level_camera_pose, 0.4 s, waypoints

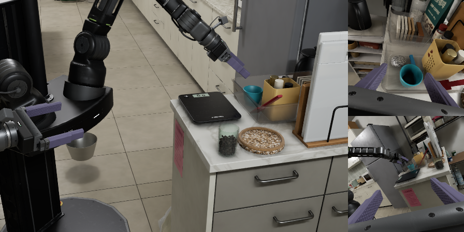R -264 552 1036, 76 7 64, 61 26 -75, 110. L 258 579 1496, 75 66 4, 7 -2 -100, 85. Camera 1636, 1 46 89, 100 -2 0
R434638509576507564561526425110 L564645624575566504507498400085

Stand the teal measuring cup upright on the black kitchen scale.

R434638509576507564561525425110 L562647613563575517526500404085
